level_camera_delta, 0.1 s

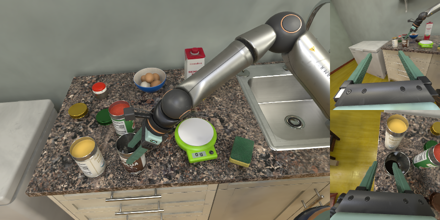R -129 518 333, -59 81 -3, -4 1 100, 45. L -50 410 -236, -53 7 84, 85 7 53, 80. Camera 648, -4 72 69, 100 6 0

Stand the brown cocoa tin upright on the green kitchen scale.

R487518500499500501500 L500500500
